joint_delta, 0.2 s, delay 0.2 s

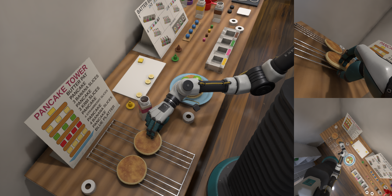R joints 19 7 78 64 -48 -62, 599 -133 903, 44 36 -82, 63 53 57, 18, tips 15 31 125, 23 65 125, 6 62 126, -10 40 66, -22 39 60. Torso joints 455. Base. Camera 658 367 1760, -5 -63 -77, -99 13 -4

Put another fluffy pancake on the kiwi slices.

R496503509499498506482t500509499i500493500m500491499r500500500l500500499 B500500500
